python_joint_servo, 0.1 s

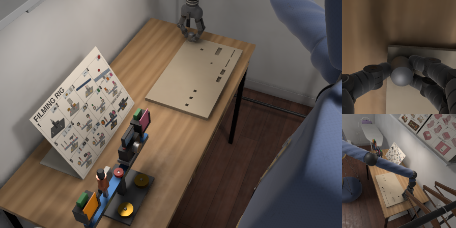R joints 93 38 -129 38 -67 30 -100, 943 -685 48, 0 0 -100, -96 -27 0, 22, tips 0 -22 176, 15 23 178, -15 23 178. Torso joints 716. Base. Camera 21 590 1156, 43 -52 -73, -77 -64 0
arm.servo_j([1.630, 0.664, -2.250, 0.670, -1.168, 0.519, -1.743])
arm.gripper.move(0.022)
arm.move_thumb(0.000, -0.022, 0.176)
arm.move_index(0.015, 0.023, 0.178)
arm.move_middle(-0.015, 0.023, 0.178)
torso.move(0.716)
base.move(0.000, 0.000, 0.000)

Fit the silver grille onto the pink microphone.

arm.servo_j([1.635, 0.666, -2.250, 0.675, -1.171, 0.516, -1.742])
arm.gripper.move(0.008)
arm.move_thumb(0.000, -0.003, 0.169)
arm.move_index(0.015, 0.008, 0.172)
arm.move_middle(-0.015, 0.009, 0.173)
